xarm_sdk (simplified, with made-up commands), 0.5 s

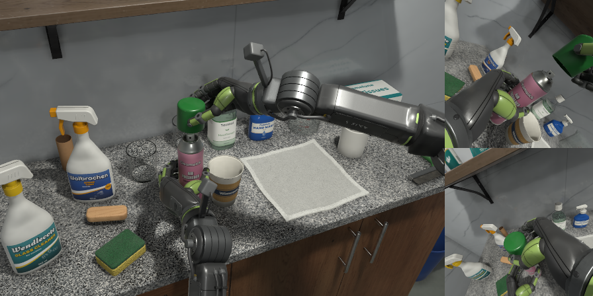R 605 233 325, 9 83 -56, 99 -11 -1, 49, tips 16 16 124, 20 80 125, 3 80 125, -13 75 121, -27 74 109. L 605 239 178, 87 -48 -14, -48 -87 -1, 49, tips 16 -15 124, 22 -79 125, 4 -79 125, -13 -80 121, -27 -76 109. Camera -87 348 775, 77 -20 -61, -22 -97 4
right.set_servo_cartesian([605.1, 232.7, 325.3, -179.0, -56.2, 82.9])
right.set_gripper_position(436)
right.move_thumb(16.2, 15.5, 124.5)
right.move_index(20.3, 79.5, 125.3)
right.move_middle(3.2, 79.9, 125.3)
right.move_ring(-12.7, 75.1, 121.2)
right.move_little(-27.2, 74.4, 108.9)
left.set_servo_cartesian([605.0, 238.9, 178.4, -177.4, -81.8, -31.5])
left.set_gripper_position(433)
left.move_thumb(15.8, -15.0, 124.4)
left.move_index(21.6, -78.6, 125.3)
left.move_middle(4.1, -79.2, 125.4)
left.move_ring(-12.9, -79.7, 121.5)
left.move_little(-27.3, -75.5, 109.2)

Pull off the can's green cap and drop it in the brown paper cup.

right.set_servo_cartesian([629.2, 200.3, 305.6, -179.4, -55.7, 83.2])
right.set_gripper_position(306)
right.move_thumb(18.2, 62.5, 106.5)
right.move_index(20.4, 51.1, 118.2)
right.move_middle(4.3, 63.5, 121.5)
right.move_ring(-11.7, 69.1, 120.2)
right.move_little(-27.2, 74.2, 108.9)
left.set_servo_cartesian([622.6, 247.7, 166.0, -174.9, -82.1, -34.0])
left.set_gripper_position(299)
left.move_thumb(18.7, -63.0, 105.4)
left.move_index(20.9, -52.6, 119.2)
left.move_middle(4.5, -62.3, 121.2)
left.move_ring(-12.5, -72.5, 120.5)
left.move_little(-26.6, -74.0, 109.3)
